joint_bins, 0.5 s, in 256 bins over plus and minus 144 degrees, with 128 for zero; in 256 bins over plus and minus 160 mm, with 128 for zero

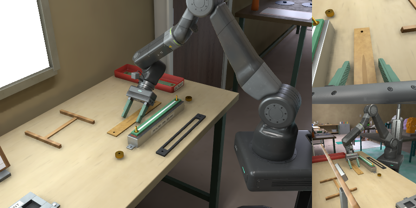R joints 30 48 79 56 63 63, 577 -151 16, 42 61 -67, 82 -57 0, 62. Torso joints 410. Base. Camera 458 975 705, 2 -87 -49, -100 0 -3

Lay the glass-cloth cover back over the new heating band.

128 128 128 128 128 128 81 128 128 128 128
